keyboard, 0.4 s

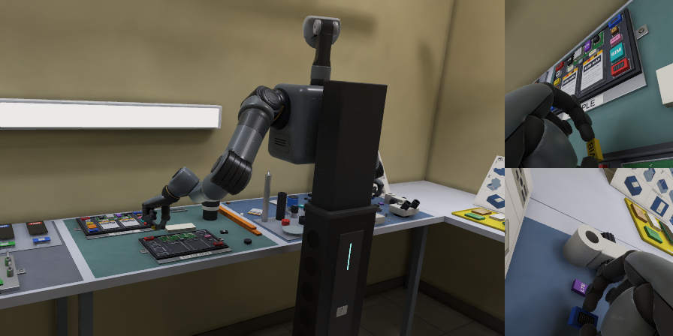R 644 552 2069, 0 100 0, 100 0 10, 5, tips 16 30 108, 25 58 109, 6 45 64, -14 43 56. L -304 542 1410, -13 98 -16, 86 3 -50, 8, tips 17 -29 108, 25 -61 109, 6 -45 63, -13 -42 57. Base. Camera 588, 2 21 98, 100 -8 0

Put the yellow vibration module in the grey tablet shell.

R> x5 thumb 0 1 -1 L> d1 s8 e17 x8
